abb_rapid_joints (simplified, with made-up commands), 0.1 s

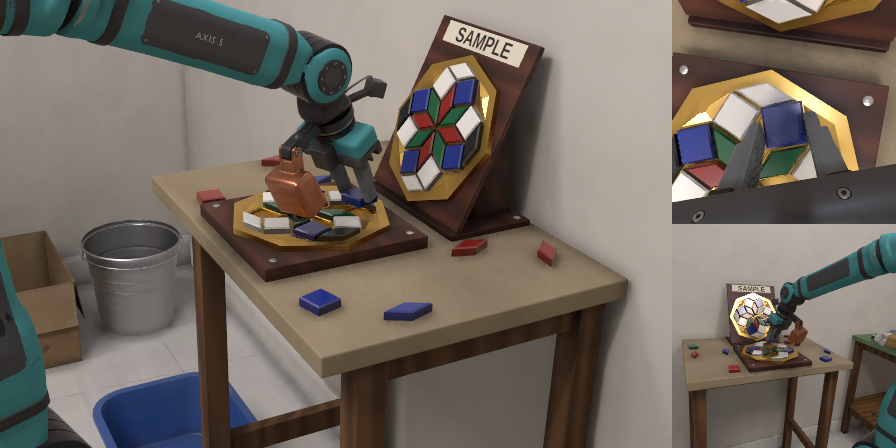R joints -13 -12 124 5 42 169, 589 137 69, 42 16 -89, 36 -93 0, 37. Camera -67 -995 579, 44 80 -40, 88 -48 1
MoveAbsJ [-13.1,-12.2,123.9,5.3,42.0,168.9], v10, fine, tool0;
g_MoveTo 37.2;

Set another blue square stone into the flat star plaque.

MoveAbsJ [-12.5,-11.8,125.0,7.5,40.9,164.4], v100, fine, tool0;
g_MoveTo 27.5;
